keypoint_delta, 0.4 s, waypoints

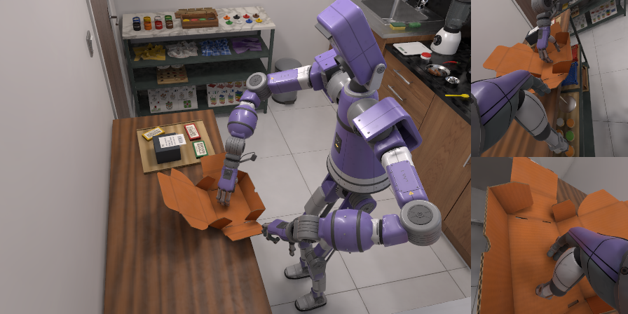R 3 1171 1034, 2 100 5, -34 6 -94, 59, tips 15 10 125, 21 84 125, 4 84 125, -12 84 122. L 174 1066 737, 0 100 0, 68 0 -73, 96, tips 16 8 124, 23 -102 125, 6 -104 125, -10 -40 66. Base. Camera 2030, 2 67 74, 100 -2 0

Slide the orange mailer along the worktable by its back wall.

R501509500494499480514499534t502525496i500485498m500491499r500496500 L444488587484499531527503460t499479501i500519500m500521500r500500500 B500500500
